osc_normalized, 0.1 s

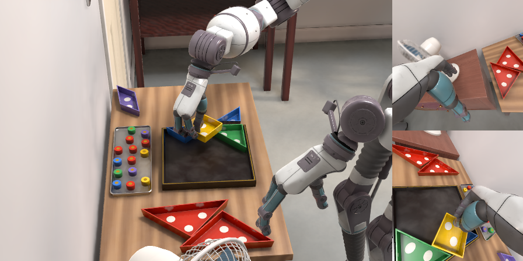R 581 -226 81, -12 -6 -99, 90 41 -14, 0, tips 22 48 153, 30 66 155, 6 67 154. L 591 318 247, 0 0 -100, -100 0 0, 119, tips 21 13 152, 30 -130 154, 6 -130 154. Base. Camera 1117 1041 1132, -31 -73 -61, -91 40 -1

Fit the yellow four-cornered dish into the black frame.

[-0.002, 0.003, -0.001, 0.000, 0.000, 0.000, 1.00, 0.000, 0.000, 0.000, 0.000, 0.000, 0.000, 0.000, 0.000, 0.000, 0.000, 0.000, 0.000, 0.000, 0.000, 0.000, -1.00, 0.000, 0.000, 0.000, 0.000, 0.000, 0.000, 0.000, 0.000, 0.000, 0.000, 0.000, 0.000]
